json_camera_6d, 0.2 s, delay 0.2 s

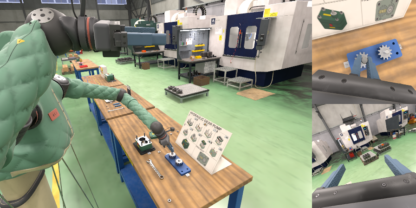R -4 -152 387, 98 -5 18, 18 47 -86, 110. L 116 326 1264, 54 78 31, -3 39 -92, 15. Base. Camera 881, -5 -92 -38
{"right": {"position": [-0.004, -0.152, 0.387], "rotation": [0.042, -0.882, -0.469, 0.181, 0.469, -0.865], "gripper": 0.110}, "left": {"position": [0.116, 0.326, 1.264], "rotation": [0.842, -0.485, -0.236, -0.035, 0.387, -0.921], "gripper": 0.015}, "base": [0.000, 0.000, 0.000]}

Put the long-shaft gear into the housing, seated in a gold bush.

{"right": {"position": [-0.003, -0.152, 0.387], "rotation": [0.041, -0.882, -0.470, 0.181, 0.469, -0.864], "gripper": 0.110}, "left": {"position": [0.115, 0.296, 1.252], "rotation": [0.842, -0.486, -0.235, -0.034, 0.387, -0.922], "gripper": 0.000}, "base": [0.000, 0.000, 0.000]}
